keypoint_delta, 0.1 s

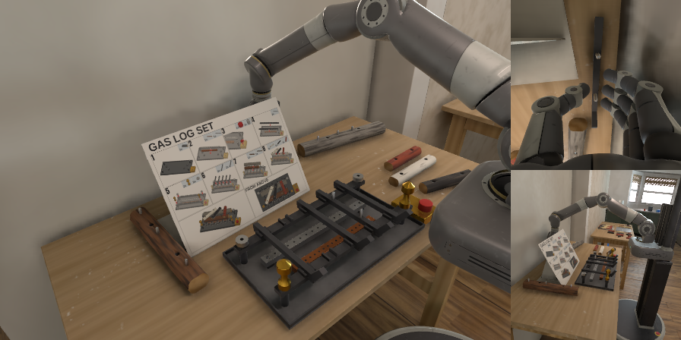R -8 578 1056, -3 100 5, -51 -6 86, 21, tips 0 -23 176, 30 21 178, 0 21 178, -30 21 178. Base. Camera 644, -3 54 84, 100 6 0

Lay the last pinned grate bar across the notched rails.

R499508500502501495497500503t500500500i500500500m500500499r500500500 B500500500
